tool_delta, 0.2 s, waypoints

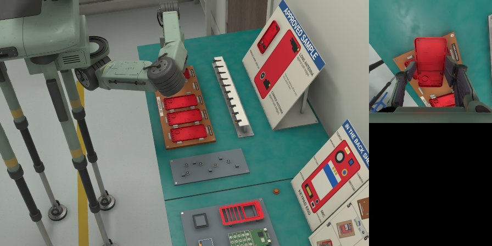R -100 1147 1511, 1 100 0, 97 0 -23, 64. Base. Camera 1203, -4 70 72, 100 5 0

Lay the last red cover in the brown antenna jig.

R487505500501499520490 B500500500
